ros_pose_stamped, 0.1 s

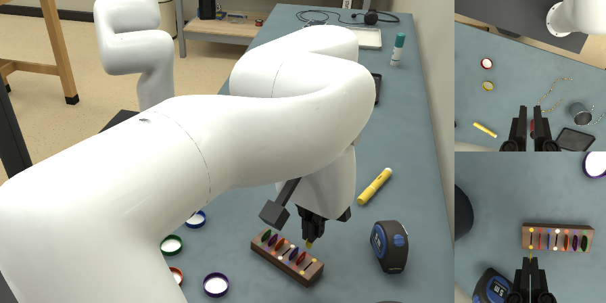R 504 -87 107, 6 -2 -100, -90 43 -7, 1. L 235 251 300, 0 0 -100, -30 95 0, 7. Camera 514 -540 552, -24 78 -58, 96 28 -1
right_pose: {position: {x: 0.5040, y: -0.0872, z: 0.1071}, orientation: {x: -0.532, y: 0.846, z: -0.027, w: 0.021}}
right_gripper: {position: 0.0010}
left_pose: {position: {x: 0.2354, y: 0.2515, z: 0.3002}, orientation: {x: -0.152, y: 0.988, z: 0.000, w: 0.002}}
left_gripper: {position: 0.0072}

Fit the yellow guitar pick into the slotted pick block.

right_pose: {position: {x: 0.5085, y: -0.0883, z: 0.0921}, orientation: {x: -0.522, y: 0.853, z: -0.008, w: -0.014}}
right_gripper: {position: 0.0000}
left_pose: {position: {x: 0.2352, y: 0.2517, z: 0.3003}, orientation: {x: -0.153, y: 0.988, z: 0.000, w: 0.001}}
left_gripper: {position: 0.0086}
